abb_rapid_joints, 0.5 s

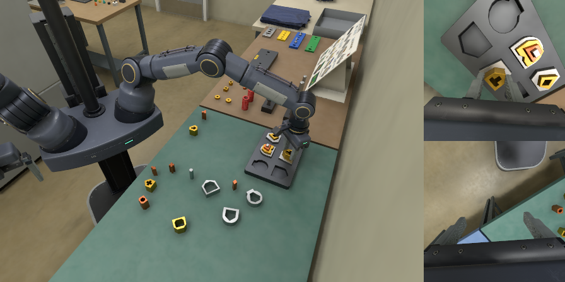R joints -11 1 -11 113 -22 67 9, 352 -272 240, 0 0 -100, 0 100 0, 110. L joints 21 59 -29 42 9 70 39, 567 537 63, 0 0 -100, -97 24 0, 39. Torso joints 535. Base. Camera 950 -57 807, -58 38 -72, 55 83 -1
T_ROB_R: MoveAbsJ [-11.1,0.9,-11.2,113.2,-21.6,67.4,8.6], vmax, fine, tool0;
T_ROB_R: g_MoveTo 110.0;
T_ROB_L: MoveAbsJ [21.4,59.2,-29.5,42.2,9.2,70.3,39.3], vmax, fine, tool0;
T_ROB_L: g_MoveTo 38.9;
Set_torso [534.8];
Set_base [0.0,0.0,0.0];

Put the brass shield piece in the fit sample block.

T_ROB_L: MoveAbsJ [22.0,60.8,-29.2,41.9,9.6,68.9,39.7], vmax, fine, tool0;
T_ROB_L: g_MoveTo 53.9;
Set_base [0.1,-0.1,0.0];
